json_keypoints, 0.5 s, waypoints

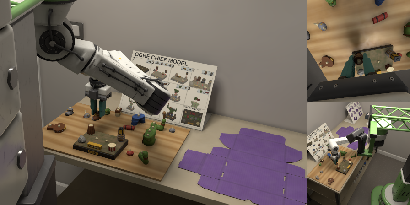R 702 -73 955, 0 0 -100, -37 -93 -1, 27. Base. Camera -626 -253 1651, 90 -3 -43, 0 -100 7
{"arm": {"points": [701.8, -73.1, 1074.9, 711.0, -50.8, 955.0, 693.7, -94.4, 954.7]}, "base": [0.0, 0.0, 0.000]}

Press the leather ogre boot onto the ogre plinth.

{"arm": {"points": [630.7, -77.8, 1060.8, 632.4, -55.5, 940.9, 627.0, -98.2, 940.6]}, "base": [0.1, -0.2, 0.000]}
